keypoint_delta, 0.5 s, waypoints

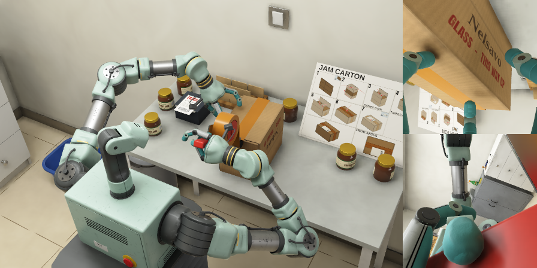R -130 1048 1192, -88 -8 47, -15 98 -13, 28, tips 0 -1 136, -24 -14 88, 31 -21 69. L 12 1175 1465, 46 89 -4, -76 41 51, 93, tips 0 55 146, 44 -30 147, -48 -27 147. Base. Camera 1380, -5 65 75, 100 7 0

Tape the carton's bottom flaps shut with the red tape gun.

R504512507495515494501486499i536533434m448523451 L501505499493502506501502500t500500500i507509500m500500500 B500500500
